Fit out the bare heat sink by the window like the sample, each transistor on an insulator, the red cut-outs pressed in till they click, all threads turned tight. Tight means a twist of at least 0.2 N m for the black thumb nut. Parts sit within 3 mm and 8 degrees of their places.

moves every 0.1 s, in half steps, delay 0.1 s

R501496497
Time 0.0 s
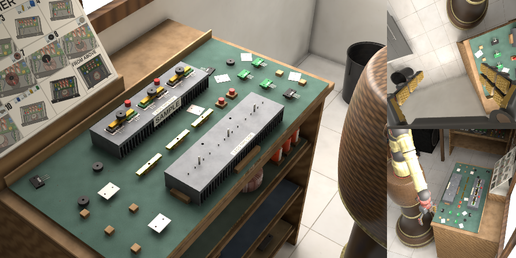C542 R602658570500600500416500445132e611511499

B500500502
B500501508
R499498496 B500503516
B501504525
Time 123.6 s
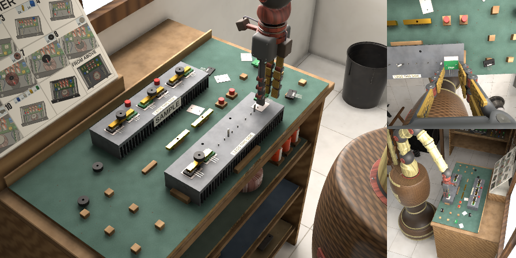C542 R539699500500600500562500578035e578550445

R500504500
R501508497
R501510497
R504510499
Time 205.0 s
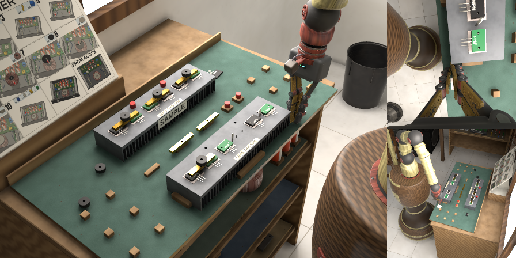C542 R560718501488598487427500568005e585558462

R512500502500490500500
R516500507500482500500
R512500515500480500500
R502500527500486500500
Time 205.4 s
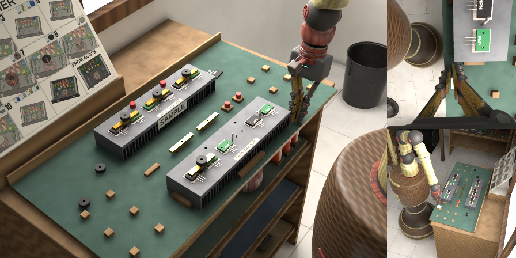C542 R562718502489598486420500560005e585559463

R499500537
R512500541
R525500548
R534500560
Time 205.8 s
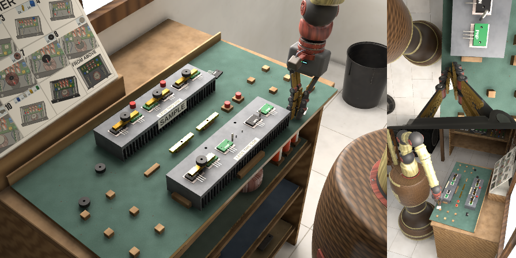C542 R562717507489598485418500558004e585560466

R505506490496500500500
hold
hold
hold
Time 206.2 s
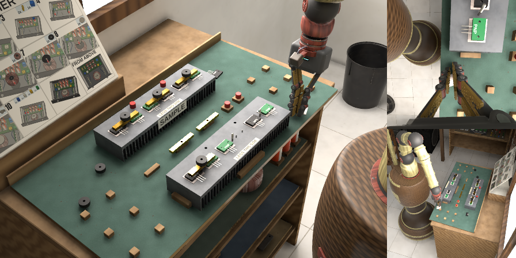C542 R562718507489598484419501558005e585560466

hold
R498494490
R498486490498498501500
R499476498500492500500
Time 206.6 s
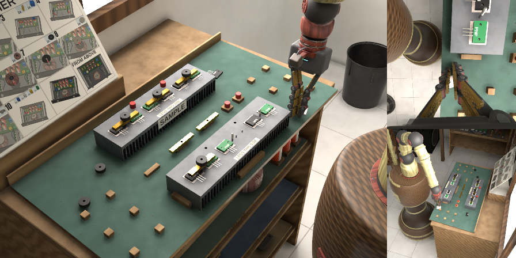C542 R562716505490598483418501557005e585559465

R502470510504480499500
R505474524509460496500
R508480536513440495500
R508484546517424495500
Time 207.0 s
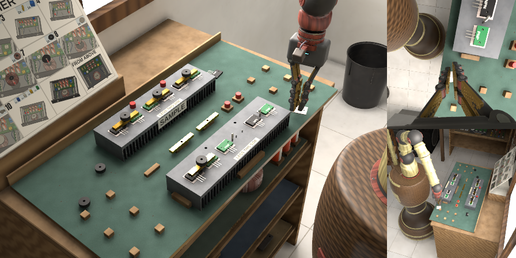C542 R562712510496599487406500535005e584557463

R509488550520416496500
R509492550522412500500
R507496551520412503500
R507500551522412506500
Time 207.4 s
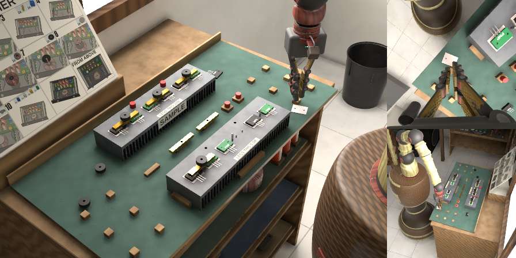C542 R564711520500600500403500476005e584557462

R506504549521414509500
R507508545517420510500
R505510539513430510500
R503514529510450509500
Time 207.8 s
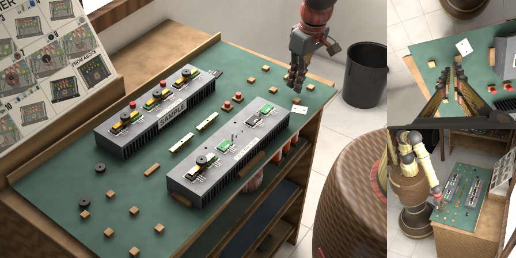C542 R564713530490599509431500428005e587559465

R500516517507468506500
R500510506503484503500
hold
R501496497
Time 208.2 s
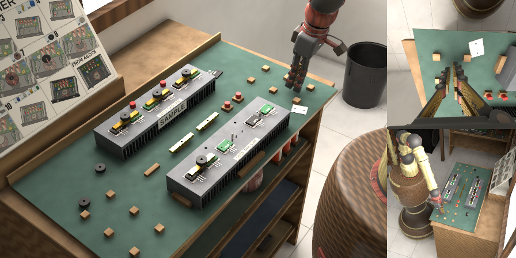C542 R564716532486599510442500418005e588562467

hold
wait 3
R499498498
hold
hold
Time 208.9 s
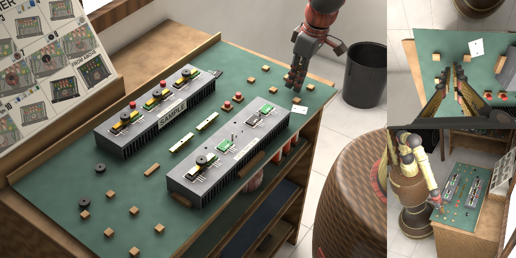C542 R564716532486599510442500418005e588562466

hold
R503486497
R506474489499498498540
R511468474495492493540
R517474457490486487540
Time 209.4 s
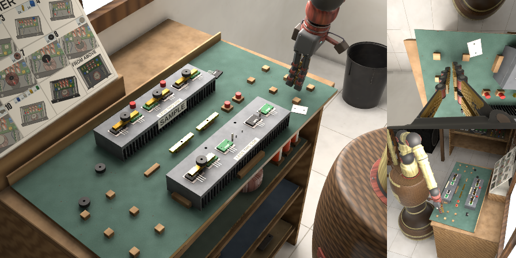C542 R565712530488599509444500417005e589559464

R522480446488482481540
R525490438487482477540
R527498438487480477500
R525504438487480477500
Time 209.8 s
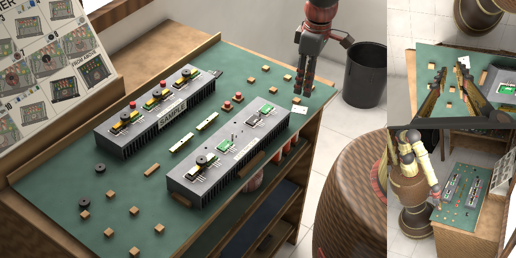C542 R570710518501600500455500411032e587556460

R525510443489482478500
R521516449490484480500
R517520466494490485500
R509520479497494493500
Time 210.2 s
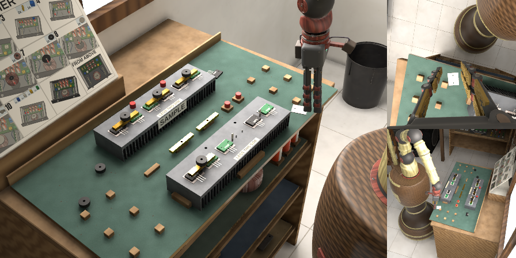C542 R574713509515599494465500406048e584557460

R505512491
hold
hold
hold
R501498497500500500460
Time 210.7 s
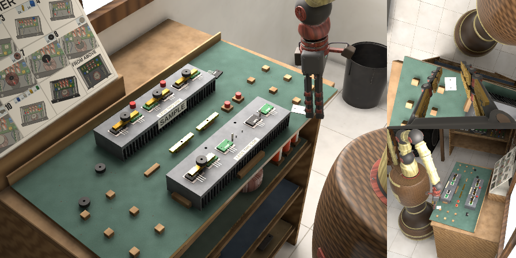C542 R574715508516599494466500406048e583558461

R501498497500500500460
R502498499500500500460
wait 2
R501498497500500500463
hold
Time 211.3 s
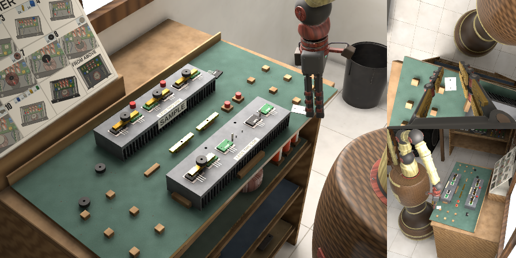C542 R574715508516599494466500406028e583558461

hold
R502496499
hold
hold
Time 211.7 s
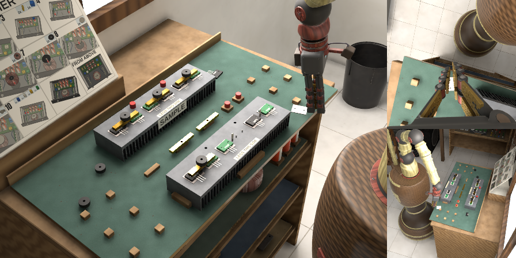C542 R574715508516599494466500406004e583558461

hold
R502500499
R503504501
R504508500
R503510501
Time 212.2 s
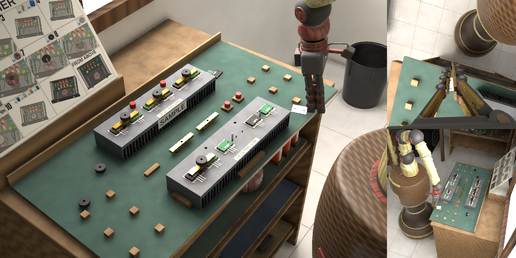C542 R574717508516599494466500406004e583559462

R502508499
R502508499500500500500
R499506498500502500500
R494502500500506500500
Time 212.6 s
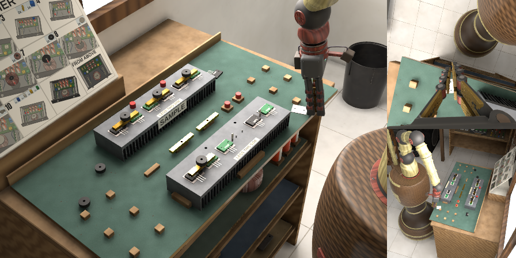C542 R575718508516598494465500406004e582560463

R490502502500512500500
R484502504500520500500
R481502512500520500500
R479504530
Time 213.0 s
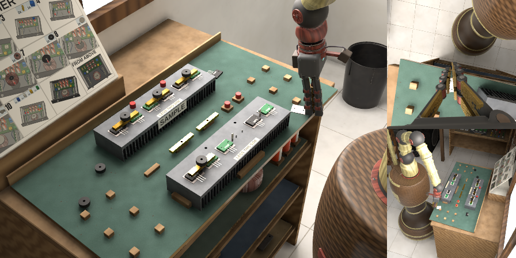C542 R573718509516598491456499410004e581561465

R478504530503510501500
R474504510503518501500
R474502493503522501500
R478502487503518501500
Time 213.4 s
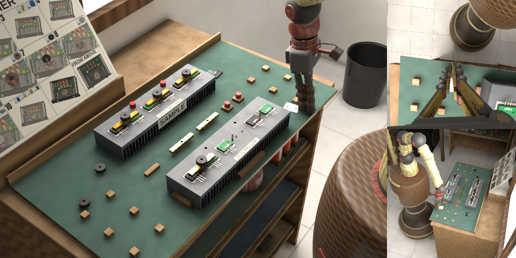C542 R568718511515598490447499415004e579562466

R487502490503512501500
hold
hold
hold
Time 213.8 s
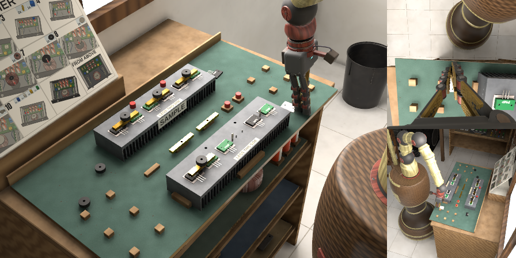C542 R566718510514598490443500418003e579562466

R503494497
R504484494
R503474497
R498466501
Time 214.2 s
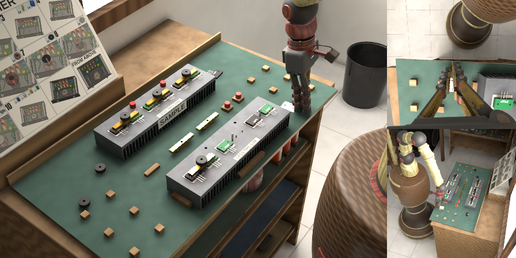C542 R567715510514599490443500418004e580560464

R484470515506500509500
R469480530513500516500
R456490541517500526500
R452498542519500527500
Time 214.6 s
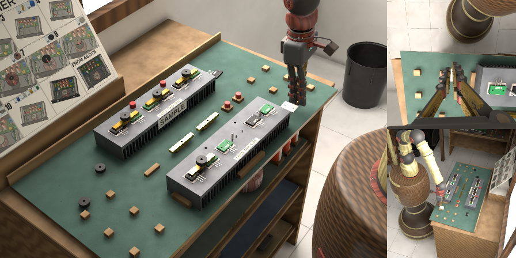C542 R561712515504600497443500418004e581558461

R454504542519500527500
R461508537516500524500
R472510528512500519500
R483510517509500512500
